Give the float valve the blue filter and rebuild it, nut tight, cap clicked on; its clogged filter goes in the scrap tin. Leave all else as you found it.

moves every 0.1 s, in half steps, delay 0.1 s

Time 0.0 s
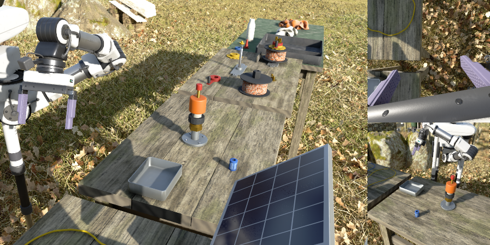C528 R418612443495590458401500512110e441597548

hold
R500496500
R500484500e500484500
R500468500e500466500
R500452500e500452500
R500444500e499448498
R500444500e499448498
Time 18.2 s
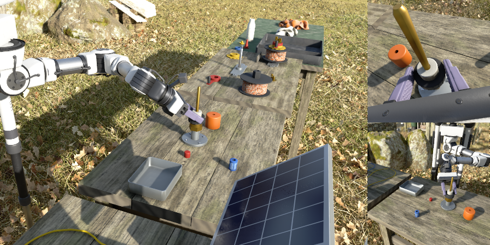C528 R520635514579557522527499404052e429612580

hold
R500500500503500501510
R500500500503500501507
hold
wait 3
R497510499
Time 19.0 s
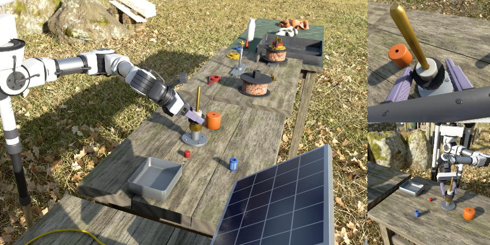C528 R520635514579557523528500404059e429612580

R490528498500500500500
R487534501
R491522509
R506506513500502500500
R525500513500506500500
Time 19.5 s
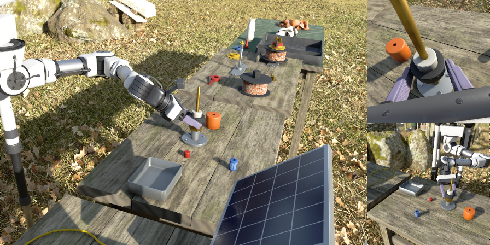C528 R518640515579557523528500404059e428615581

R542498516500508500500
R549498517500508500500
R543498507500506500500
R528498494
R502498481500502500500
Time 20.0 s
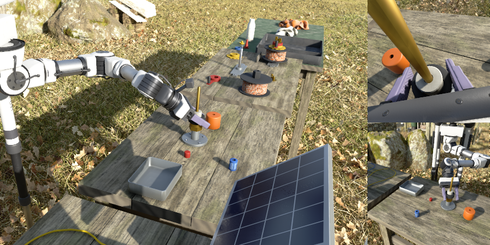C528 R527640517580557518522500402059e428615581

R477500478500506500500
R457500482499508498500
R449500484500510500500
R459500492500508500500
R475500509
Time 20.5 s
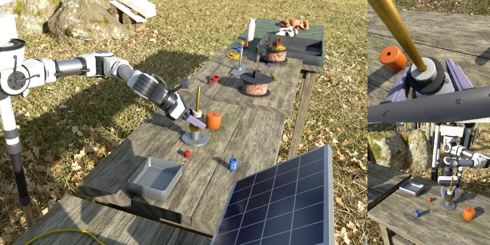C528 R521640514581557514517500402060e426616583

R499500516500504500500
R525500517500506500500
R544500511500508500500
R552500507500508500500
R542500501500506500500e511494491
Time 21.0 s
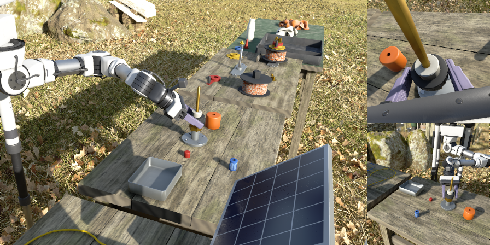C528 R523640515582557510512500401060e424616585

R525500488e516494486
R498500481500502500500e506496495
R472500482500506500500e491502509
R455498488500508500500e477500522
R449500490500510500500
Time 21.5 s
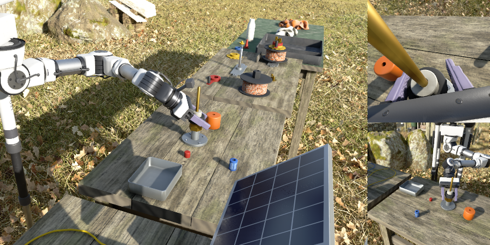C528 R526640514582557507508500400060e425615584

R459500497500508500500
R476500511
R501500517500504500500
R528500514500506500500
R544498504500508500500
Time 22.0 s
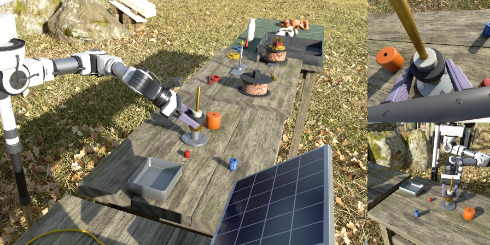C528 R519640515582557502502500400059e419616588

R552498503500508500500
R542498496500506500500
R522500486
R495500480500502500500
R471500485500506500500e489496509
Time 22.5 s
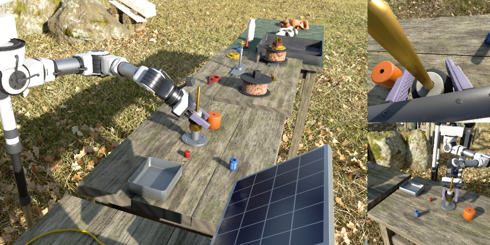C528 R528640514582557497496500400059e422616586

R455500494500508500500e471496524
R446500496500510500500
R458500504500508500500
R477500513
R505500515500504500500
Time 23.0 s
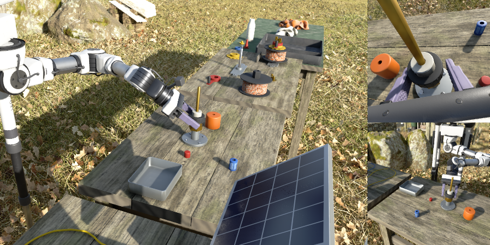C528 R519640513582557492490500400059e417616590

R529500511500506500500
R546500499500508500500
R551498497500508500500
R540498491500506500500
R520498482
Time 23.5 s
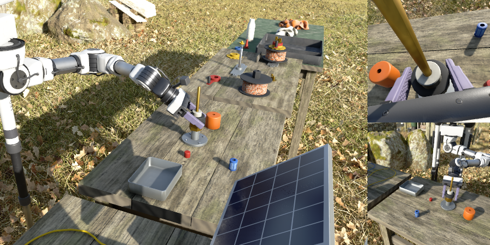C528 R525640513581557487484500401060e418615589

R504500480
hold
hold
R479500496500504500500e487498510
R460500498500508500500e472494521
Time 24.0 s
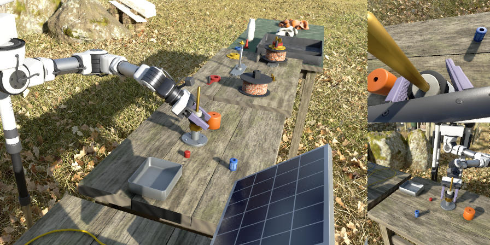C528 R528639511581557486483500401060e420615587

R448500502500510500500e460498529
R451500504498510501500e460502527
R470502511e468500521
R490502518500504500500
R518500511500504500500
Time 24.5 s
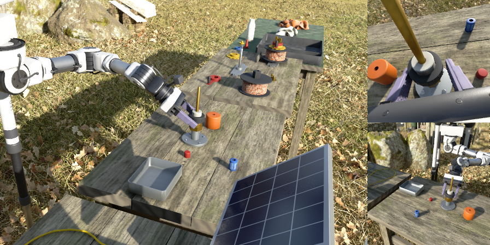C528 R519639513580557481477500403059e412615593

R538498500500506500500
R548498489500508500500
R548498489499508498500
R529498482
R506500480500502500500
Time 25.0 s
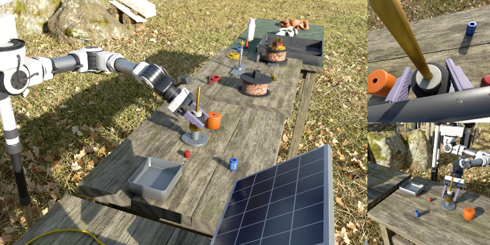C528 R526639512579557476471500404060e416614591

R479500488500504500500
R461500500500506500500e473492519
R449500508500508500500e460492527
R453500513500510500500
R472500515
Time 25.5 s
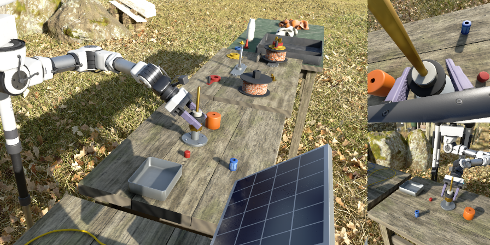C528 R522639512578557473467500405060e413613593

R495500518
R519500509500504500500
R538500496500506500500
R546500486500508500500
R545500484500508500500
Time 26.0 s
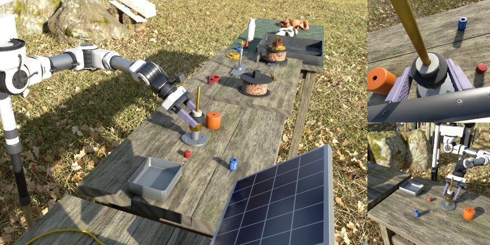C528 R522639513576557468462500408060e411613594

R526500479
R502500479500502500500
R478500490500504500500
R461498507500506500500
R452498515500510500500
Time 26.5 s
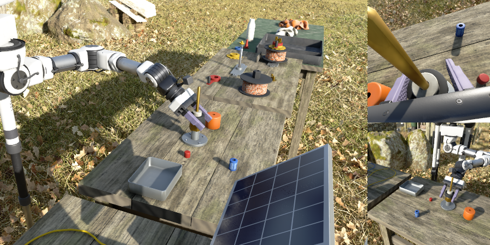C528 R526639509575557465458500409060e415612591

R455498518500510500500e455490527
R473498519
R498500519
R522500505500504500500
R537500490500508500500
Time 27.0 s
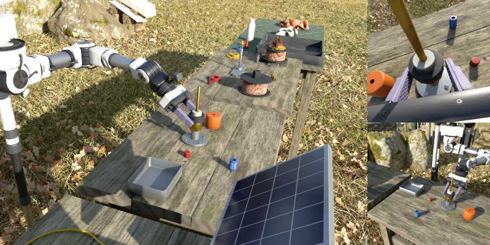C528 R519639514572557461452500412059e407611596

R546500479500508500500
R543500478500506500500
R522500477500504500500
R500500480
R477500493500504500500
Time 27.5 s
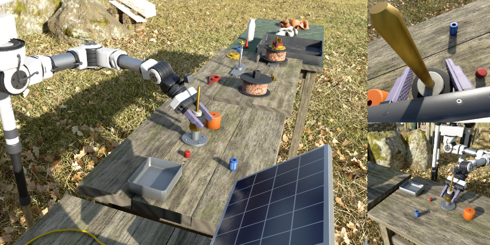C528 R527639509570557456447500415059e415611592

R463500510500508500500
R454500521500510500500
R457498522500508500500
R476492515498506501500
R496486511
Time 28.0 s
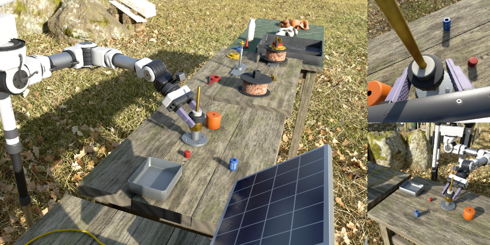C528 R519639512567557453443500418060e408611596

R505478502e504484498
R508476499502500499484
R505482498
hold
R500498500
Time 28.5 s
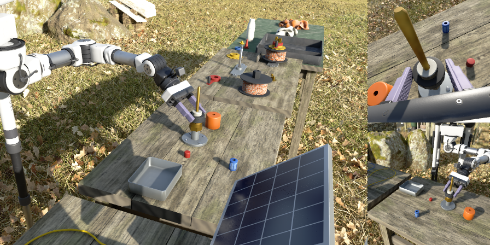C528 R519635512567557452441500419057e408608596

hold
hold
hold
R500498500
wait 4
R500496500
hold
hold
R500498500500486500500
R501498502500470500500
R501500502501450502500
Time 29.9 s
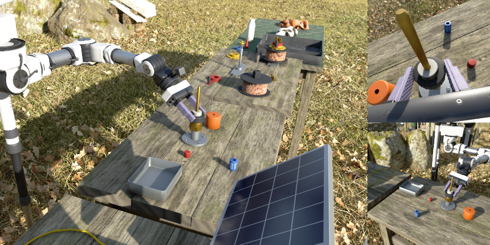C528 R520635513569557456446500416054e408608596

R501500502501438502500
R502500504500430500500
R500500504502428499500
R500498504502428499500
R500498504502428499500
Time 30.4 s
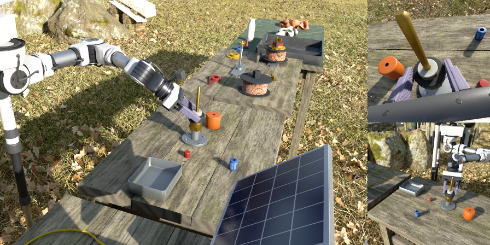C528 R520634514582557499499500400054e417606590

R500496504502426499500
R498498505502426499500e582470410
R498498505503426501500e574440403
R496498506503428501500e562420399
R496496506503428501500e554420392
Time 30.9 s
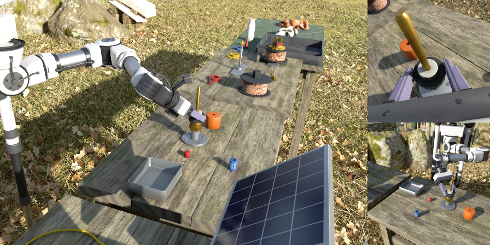C528 R520634515566558547559499419054e437600570

R496496506504426500500e544430390
R496496506504426500500e540446385
R495496504503426501500e532458387
R495494504503426501500e528474388
R495494504503428501500e521478387
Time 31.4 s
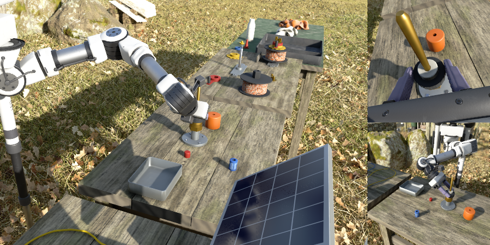C528 R518635515526558577595499469054e448585544

R495494502503440501500e514482399
R496498502500456500500e506486422
R498498501500476500500
hold
hold
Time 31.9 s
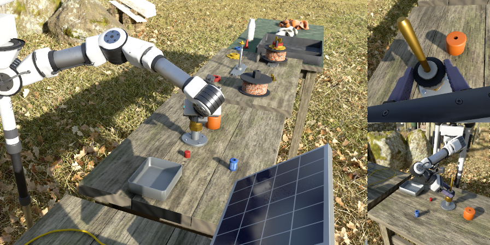C528 R518634516494557582600500508054e451581523

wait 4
R500502500
hold
hold
hold
R500496500
R500492500
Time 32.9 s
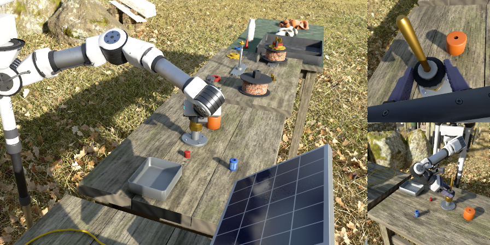C528 R518634516494557582600500507054e451582523

hold
hold
hold
R500496500500510500500
R500494500500522500500
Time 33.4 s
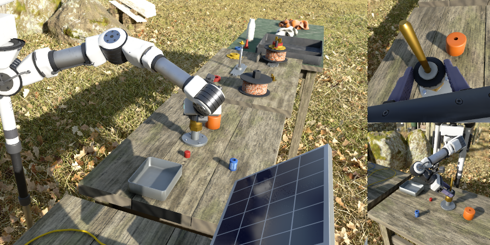C528 R518633516494557582600500507054e451581523

R500494500500534500500
R503500501500542500500
R503500501500538500500
R502500499500530500500
hold
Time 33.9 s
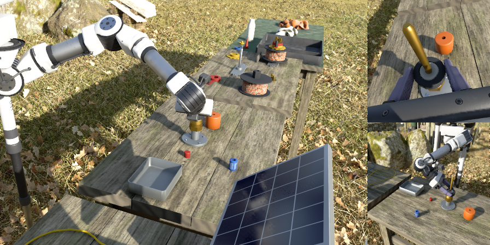C528 R518632516518557580597500478054e447573531

R500500500500506500500
hold
R500500500
hold
R500494500
R500480500
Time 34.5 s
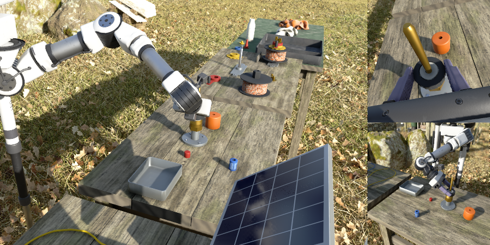C528 R518632516522557579596500473054e446571533

R500460500500502500500
R500442500
R502422499500510500500
R502404499500522500500e472466535
R502392499500532500500e472480559
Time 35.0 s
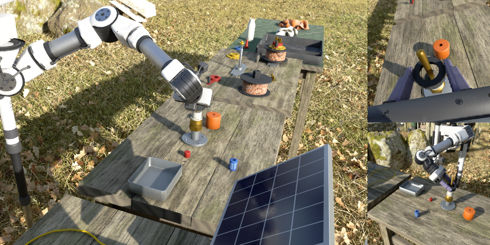C528 R518622515524557579595500470054e443566533

R502390499500536500500e475494566
R493406494500534500500e475490555
R477434484500530500500e475488547
R460478474502528499500e484506547
R448528467502532499500e486518552
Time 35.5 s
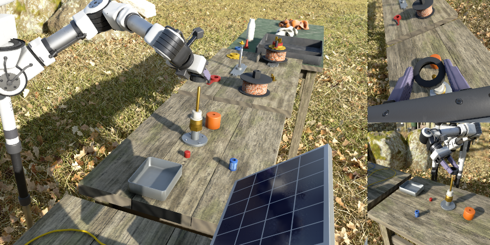C528 R517597514545557568584500445054e436562547

R445566466501536502500e487524554
R450584468501538502500
R459594473499540503500
R465602476498540501500e496556554
R469606481498540501500e500576557
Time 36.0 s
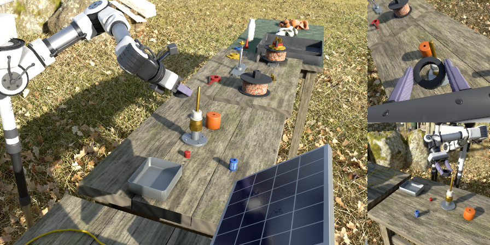C528 R504611506564556552563500422054e433567560

R475608483498540501500e497574552
R481610487501538502500
R486610489501536502500
R490606492498532501500
R494592496498528501500e489536525
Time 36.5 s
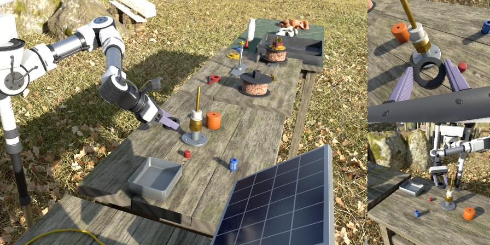C528 R499638502578557528533501406054e432583572

R497572499500520500500e494514511
R500548500e501506502
R499528498
hold
R498506501
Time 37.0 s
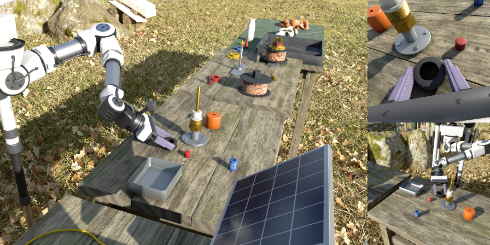C528 R498654501581556516519500402054e431589575

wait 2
R500502500501500502514
R500500500
R500498500
hold
R500498500
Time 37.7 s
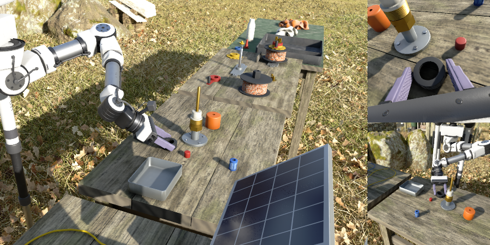C528 R498654501581557516519500402067e431589575

hold
hold
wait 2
R503474503500504500509
R509448509500508500500
R521428526499512498500e448452535
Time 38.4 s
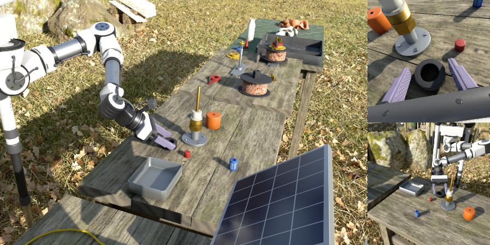C528 R498651501581557515518500402068e430588575

R535424539499516498492e436466547
R553428549499520498500e431478551
R564438548498520496500e443486539
R573456539500516496500
R571472525501514497500
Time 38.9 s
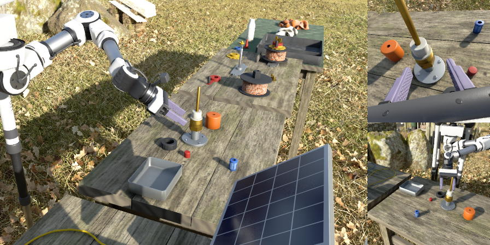C528 R510634512583555503504500400060e416580585

R553488511
R535496504499504498467
R517500499
hold
hold
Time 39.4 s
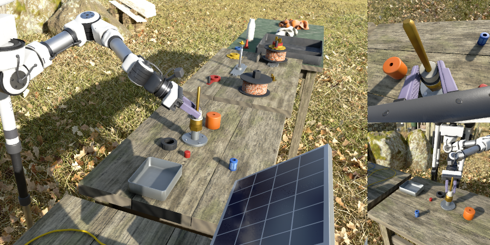C528 R520632513584554499498500400031e416581585

R501500502
R501500502500500500493
R501500502500500500504
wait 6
R501484502e497502503
R500466500e497504503
R500442500e491492504
R502426499e493494503
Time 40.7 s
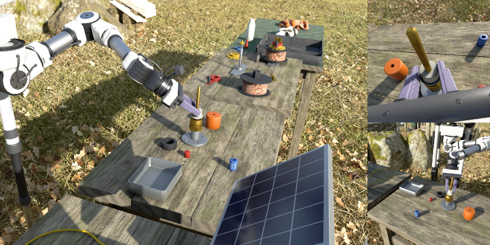C528 R520629514584555498498500400031e416581586

R502412499e494492501
R501410497e498500501
R499418498e502502499
R499434498e504500498
R500462500
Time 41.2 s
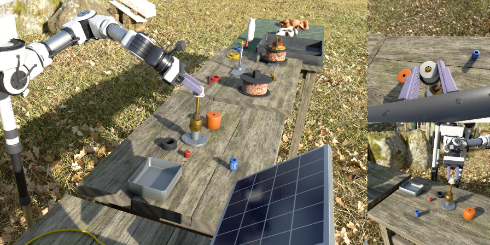C528 R520609514584555499499500400031e414580586

hold
hold
hold
R498480510
R497466523500498500500
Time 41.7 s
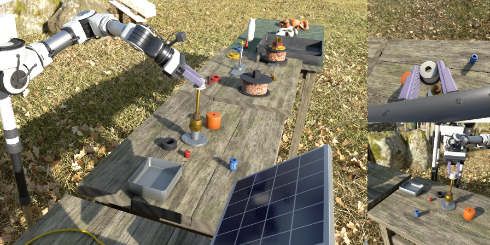C528 R520604514584554499499500400031e415579586

R494480553
R490514579500496500500
R489550591500496500500
R489570586500494500500
R489588573500494500500
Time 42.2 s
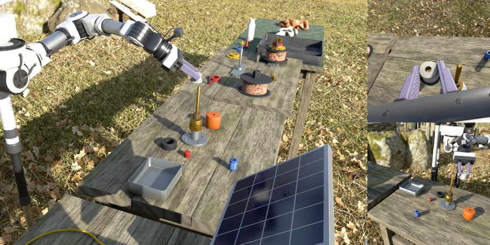C528 R518606530584554501501500400031e406582592

R490598564500494500500e465556529
R493604552500494500500e473558523
R494608545500494500500e480560518
R494612531500494500500
R496612524
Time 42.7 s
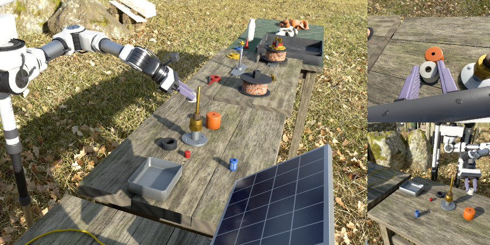C528 R516631544584554506506500400031e398597600

R497602512498496501500
R499588507e500554500
R499564503501498502500e502536499
R501542502e502522499
R500520500
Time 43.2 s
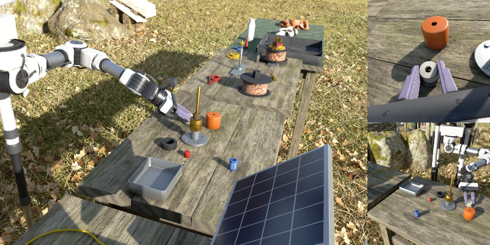C528 R516653546583555507509500400031e397612601

hold
hold
R500504500500500500514
R500500500
hold
hold
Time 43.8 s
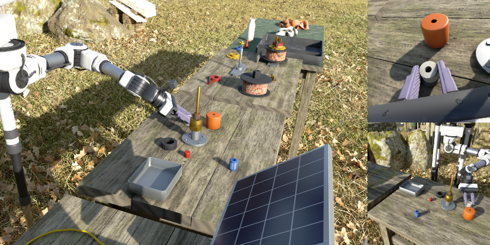C528 R516653546584554508509500400031e397614601

R500498500
hold
hold
hold
hold
R499474498499500503509
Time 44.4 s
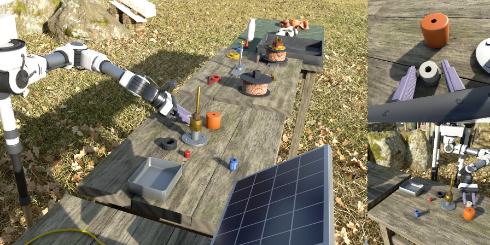C528 R516653546584554508509500400045e397614601

R496446495499502503500
R488422479501504502500
R477418460501506502500e505438496
R472422438499506503494e510434493
R469432426499506503500e520442486
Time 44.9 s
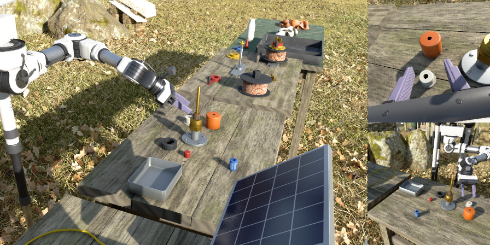C528 R513638541583556505506500400054e397605601

R472448414500506504500
R480460408502506504500
R501480410501506502500
R524498421499506503500
R548518445499506503500
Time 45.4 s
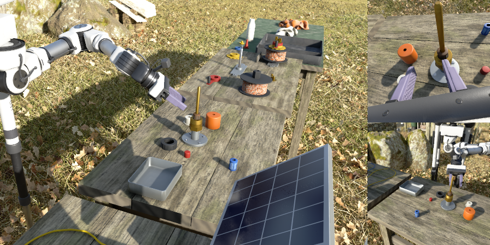C528 R508628520582557501501500400048e407594595

R560526468e553512467
R551524488e536512477
R533514496500502500469e518504487
R515508500e505506498
R505504502500500500500
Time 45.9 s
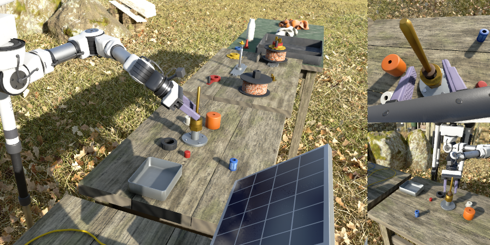C528 R519633513581559499498500400048e418596588

hold
hold
R500500500
hold
R500500500500500500492
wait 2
R500484500
R500466500
